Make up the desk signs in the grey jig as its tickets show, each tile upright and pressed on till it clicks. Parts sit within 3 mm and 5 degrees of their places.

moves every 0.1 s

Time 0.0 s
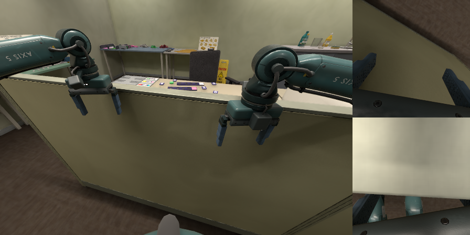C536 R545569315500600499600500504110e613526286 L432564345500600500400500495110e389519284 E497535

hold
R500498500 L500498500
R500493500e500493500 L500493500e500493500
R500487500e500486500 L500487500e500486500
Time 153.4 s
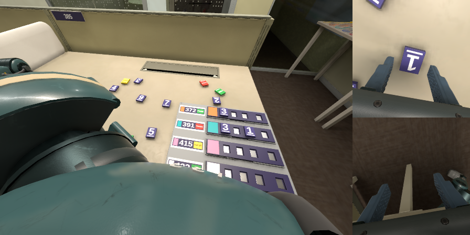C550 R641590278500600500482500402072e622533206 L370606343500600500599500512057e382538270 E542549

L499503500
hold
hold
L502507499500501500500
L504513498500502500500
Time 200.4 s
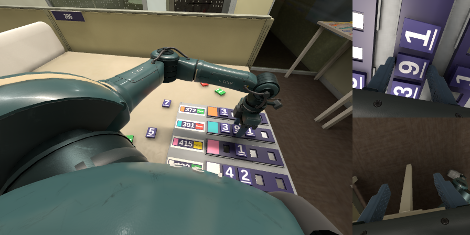C550 R641590278500600500482500402072e622534206 L562611326500600500482500402058e489549344 E542549

hold
L500499500
L500492500
L498484501
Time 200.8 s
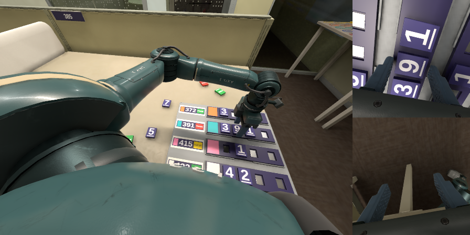C550 R641590278500600500482500402072e622534206 L562609326500600500482500402058e489548344 E542549

L487478507
L475475514500500500510
L464481521
L457490525
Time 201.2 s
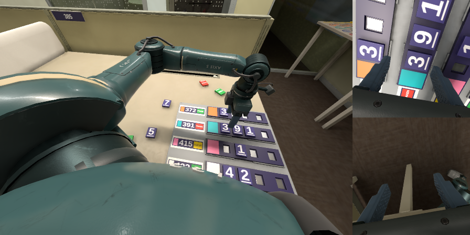C550 R641590278500600500482500402072e622534206 L550600334500600500482501402068e479544348 E542549

L454496526e451495509
L453499526e452495505
L453500527e450495502
L454501527
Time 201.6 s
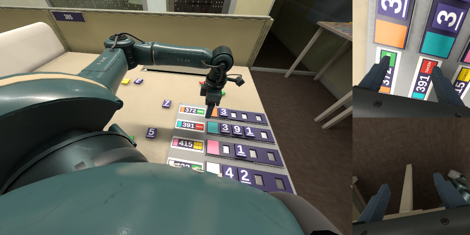C550 R641591278500600500482500402072e622533206 L530599345500600500482501402068e457541351 E542549

L454501527
L454499527500501500500
L453500526
L454501526
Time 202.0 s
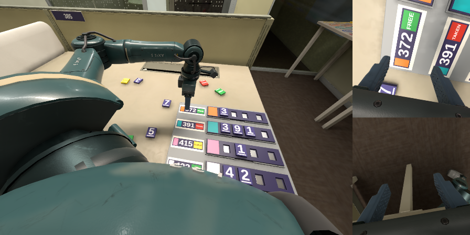C550 R641590278500600500482500402072e622534206 L512599355501600500481501402068e436541347 E542549

L454502527
L455504527
L459509524
L465514521
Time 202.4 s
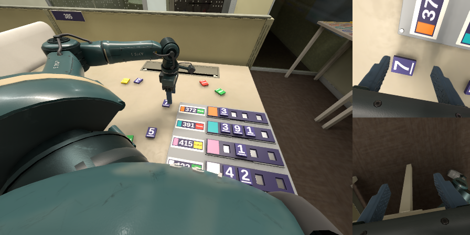C550 R641590278500600500482500402072e622534206 L490602368500600500481500402068e421541341 E542549

L476517514
L488516507
L496510502
hold
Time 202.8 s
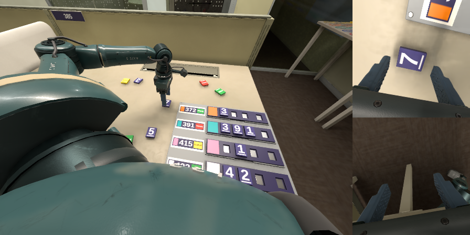C550 R641590278500600500482500402072e622534206 L485607370500600500481500402068e418541338 E542549

hold
hold
L501507501
L501514501500501500500
L500515501
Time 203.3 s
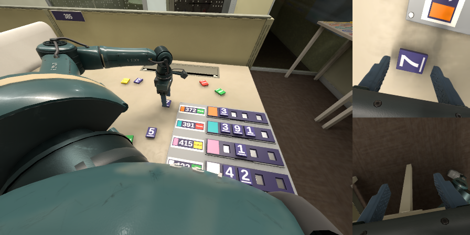C550 R641590278500600500482500402072e622534206 L485610371500600500480500402068e418542339 E542549

L500512500
L500509500
L500505500
L500502500
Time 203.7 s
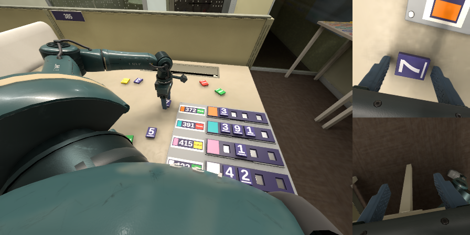C550 R641590278500600500482500402072e622534206 L485614371500600500480500402068e419543339 E542549

hold
hold
L500500500500500500460
L500500500500500500460
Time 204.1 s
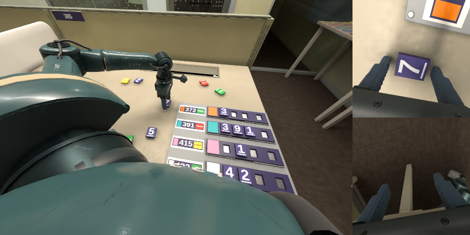C550 R641590278500600500482500402072e622534206 L485614371500600500480500402067e419543339 E542549

L500500500500500500460
L500500500500500500460
L500500500500500500460
L500500500500500500490
L500498500500500500490
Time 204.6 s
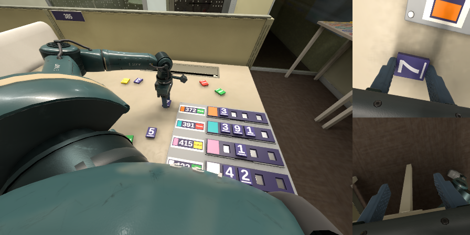C550 R641590278500600500482500402072e622534206 L485614371500600500480500402048e419543339 E542549

L500492500500500500490
L502484500
L509475498
L518469495e510491507
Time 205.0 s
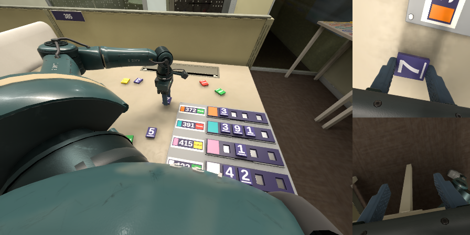C550 R641590278500600500482500402072e622534206 L487608370500600500480500402048e419542339 E542549

L532473491e521493512
L543482488
L548491487
L549496488500499500500
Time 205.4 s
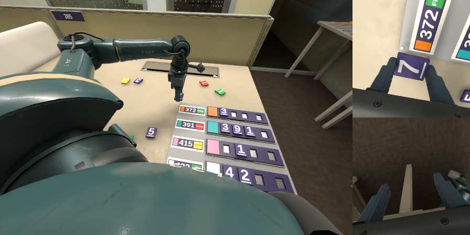C550 R641590278500600500482500402072e622534206 L504599366500600500480500402048e431540345 E542549

L550499487
L550500487
L550500487
L550500487
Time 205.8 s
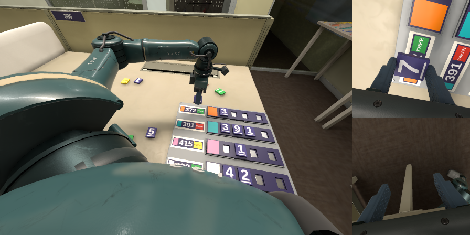C550 R641590278500600500482500402072e622534206 L526599360499600500481500402048e451542350 E542549

L550500487500499499500
L550499487e548499498
L550500487e549496495
Re500498500 L550501487500500500500e549499491
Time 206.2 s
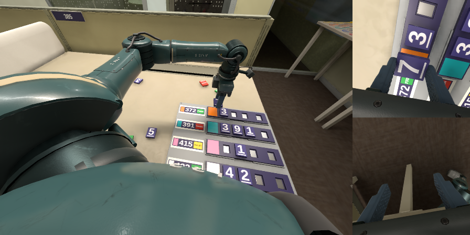C550 R641590278500600500482500402072e622534206 L548599354500600500482500402048e473541349 E542549

L546504489
L540507490
L528511493
L516511496
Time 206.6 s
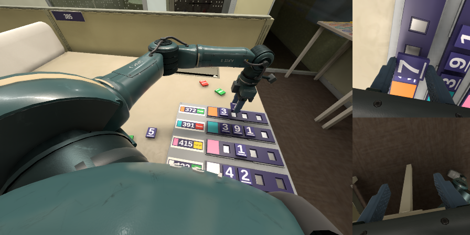C550 R641590278500600500482500402072e622533206 L565602350499600500482500402048e490543344 E542549

L506507499
hold
L500500500500499500500
hold
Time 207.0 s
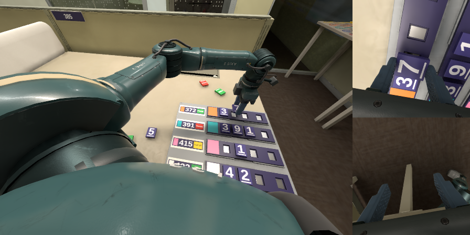C550 R641590278500600500482500402072e622533206 L567604350500600500483500402048e492544343 E542549

hold
L500507500500500499500
L499513500500500498500
L499514501
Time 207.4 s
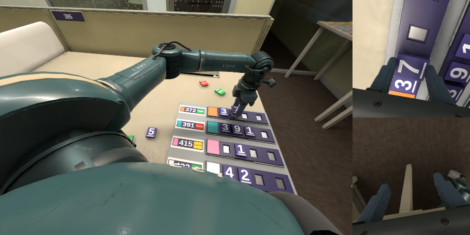C550 R641590278500600500482500402072e622533206 L566607350501600500483500401048e491546344 E542549

L500511501
L500508499
L500505499
L500505500
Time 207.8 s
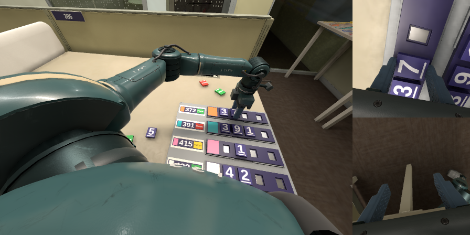C550 R641590278500600500482500402072e622533206 L566611350501600500483500401048e491547343 E542549

L500507500
L499510500499500501500
L498515500
L497520500
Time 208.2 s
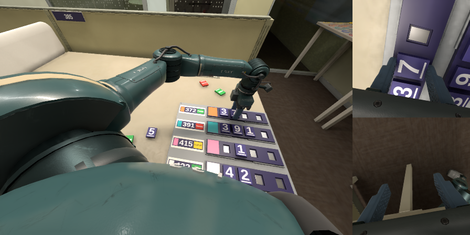C550 R641590278500600500482500402072e622533206 L566612350501600500483500402048e492548344 E542549

L496524500498500502500
L496525500
hold
hold
hold
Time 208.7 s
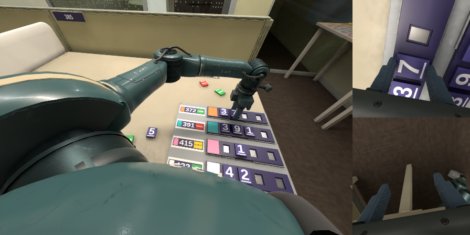C549 R642590278500600500482500402072e622533207 L567612351501600500483500402048e492548344 E542549

L498513500499500500500
L500503500499500499500
L500499500
L500497500
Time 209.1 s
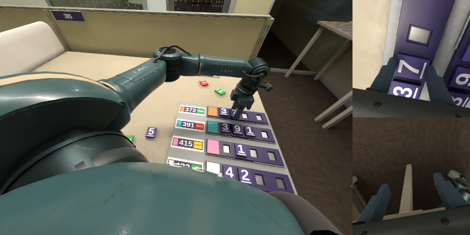C550 R641590278500600500482500402072e622533206 L566611350501600500483500402048e491548343 E542549

hold
hold
hold
L501500500
L501501500500500499510
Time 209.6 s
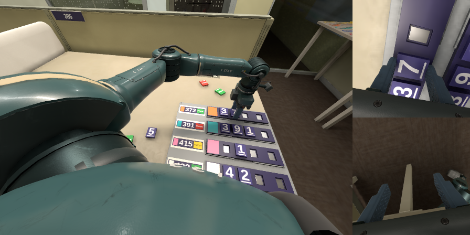C550 R641590278500600500482500402072e622533206 L566611350501600499483499401048e491548343 E542549

hold
L500501500
L500501500500500500500
L500499500
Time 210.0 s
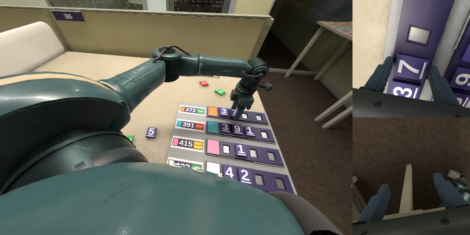C550 R641590278500600500482500402072e622533206 L566611350502600499483500401058e491548343 E542549

L499492500
L497483502500499500500
L487476509501496500500
L476475517501492500500
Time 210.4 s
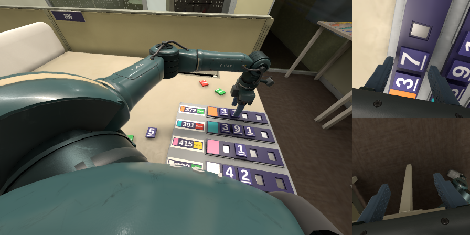C550 R641590278500600500482500402072e622533206 L564605351502600500485500401058e488545345 E542549

L465481526502488500500
L458490530502486500500
L455496532502485499500
L454499531502485499500
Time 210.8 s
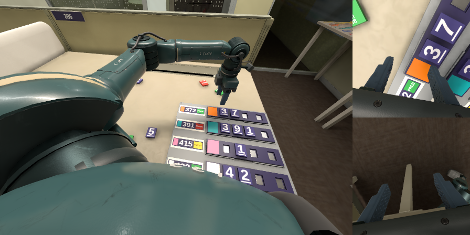C550 R641590278500600500482500402072e622533206 L547599364502600504505503400058e471542350 E542549

L453501530502485499500
L453501530502485499500
L453500529502485499500
L452500528502485499500
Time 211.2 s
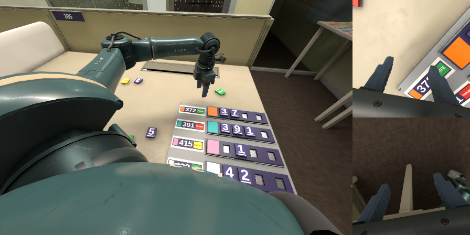C550 R641590278500600500482500402072e622533206 L526599377503600508528506404058e453542350 E542549

L452501527502485499500
L451501527501485499500
L451500526501485498500e464494491
L451500525502485498500
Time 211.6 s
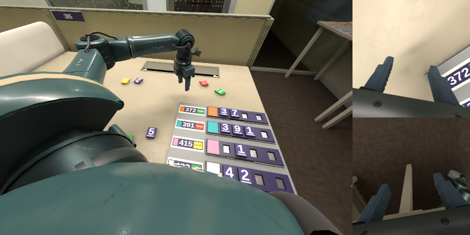C550 R641590278500600500482500402072e622533206 L505599388503599511549508413058e436541347 E542549

L451500524502485498500
L450500524502485498500
L450500523502484498500
L449501522502484498500
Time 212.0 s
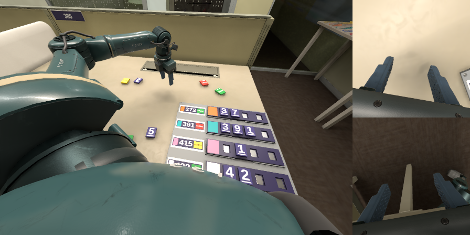C550 R641590278500600500482500402072e622533206 L483599399504599514568508427058e424540342 E542549

L449501521502485497500
L449500521502486497500
L449500520502485497500
L448500519502485497500
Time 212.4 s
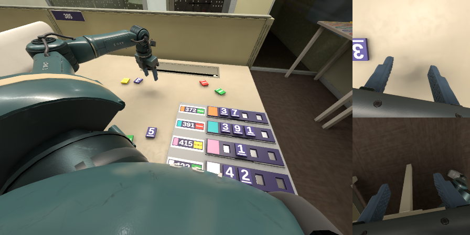C550 R641590278500600500482500402072e622533206 L460599408504598518583507445058e414540336 E542549

L447500518502485497500
L447500517502485497500
L448502516502485497500
L448504516502486497500
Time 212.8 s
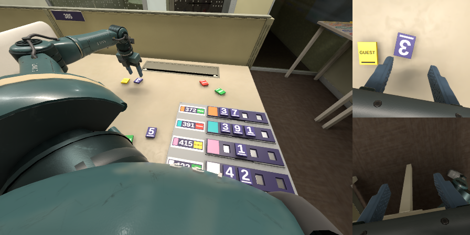C550 R641590278500600500482500402072e622533206 L437599415504597522594504465058e409539332 E542549

L451507515502487497500
L458512512502488497500
L472516508502492498500
L485516504501496499500
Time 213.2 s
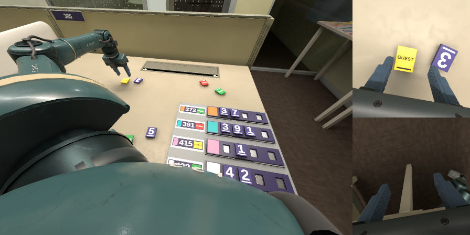C550 R641590278500600500482500402072e622533206 L419604420505597525598500481058e409540332 E542549

L494510502
hold
hold
hold
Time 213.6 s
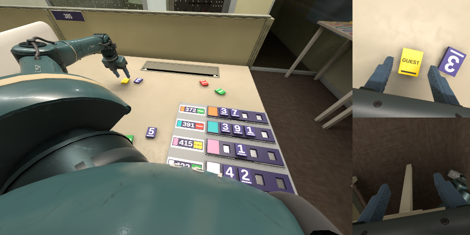C550 R641590278500600500482500402072e622533206 L417606420505597526598500483058e409540332 E542549

L501507501
L501514502
L501515502
L500512501
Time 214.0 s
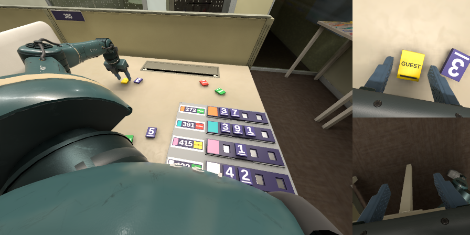C550 R641590278500600500482500402072e622533206 L418611421505597525598500483058e411541333 E542549

L500509500
L500506500
hold
L500500500500499500500
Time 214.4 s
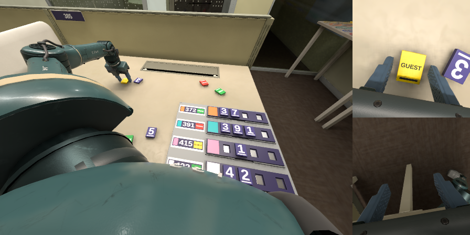C550 R641590278500600500482500402072e622533206 L418614421504597525598500483058e411542334 E542549

L500500500500499500460
L500500500500500500460
L500500500500500500460
L500500500500500500460
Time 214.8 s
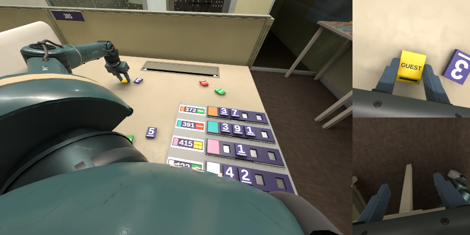C550 R641590278500600500482500402072e622533206 L418614421504597526599500483038e411542334 E542549

L500500500500500500461
hold
L500498500
L500491500
L502482500
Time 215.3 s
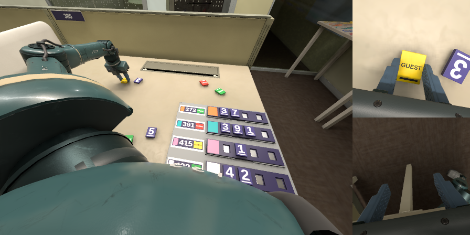C550 R641590278500600500482500402072e622533206 L418612421504597526599500483037e411542333 E542549

L512473496
L524469491
L537475486
L546485483
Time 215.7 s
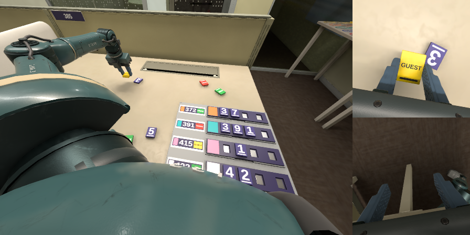C550 R641590278500600500482500402072e622533206 L428600418504596526599500483037e407539331 E542549

L550494481
L551498479
L551500478499501500500
L551500477
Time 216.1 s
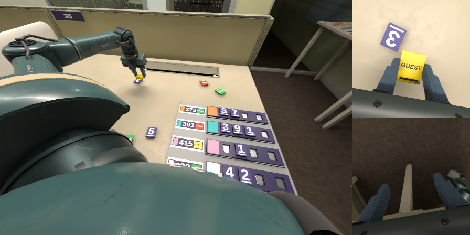C550 R641590278500600500482500402072e622533206 L447599410504596526599500483037e408539331 E542549

L550500477e509499508
L549500476e511499510
L549500475e514501512
L549501474e516502513
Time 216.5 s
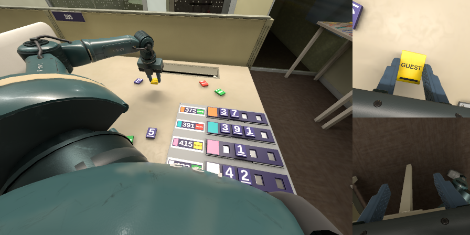C550 R641591278500600500482500402072e622533206 L472600399504597526598500483037e413540335 E542549

L548500473e519502513
L547500472e521501514
L546500471
L546500471
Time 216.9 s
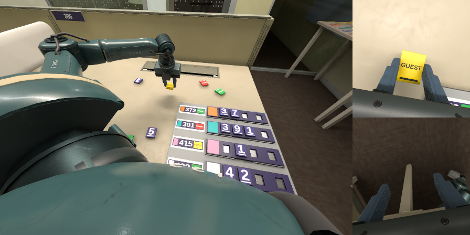C550 R641590278500600500482500402072e622533206 L492599386504597526598500483037e422540341 E542549

L546500470
L545500469
L544500468
L544500467
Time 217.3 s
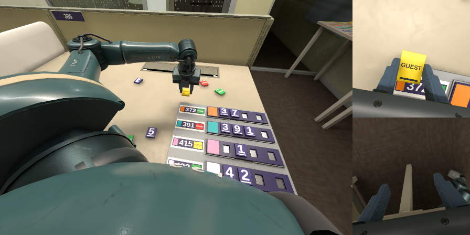C550 R641590278500600500482500402072e622533206 L512599373505597526598500483037e436542347 E542549

L543500467
L543500466e543499508
L542500464e545500505
L541499464e547502502
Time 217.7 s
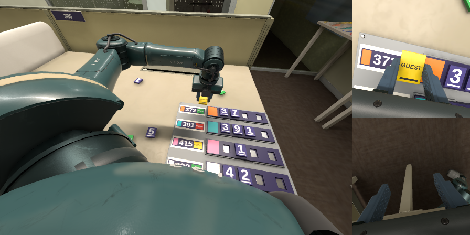C550 R641591278500600500482500402072e622533206 L531599358505597526599500483037e454543350 E542549

L540501463e545502500
L540501463500500500500
L539499462
L538499461
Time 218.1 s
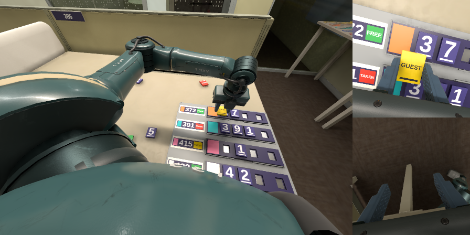C550 R641590278500600500482500402072e622533206 L549599342505597526599500483037e474544349 E542549

L537500461
L537500460
L537500459
L536500458
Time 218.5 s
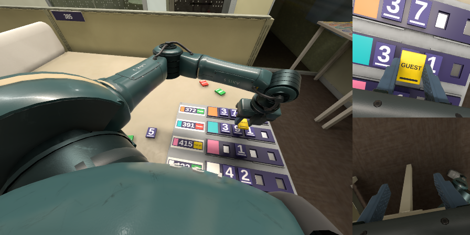C550 R641590278500600500482500402072e622533206 L565599324505597525599500483037e495545342 E542549

L535501458
L534501458
L531503459
L527506463
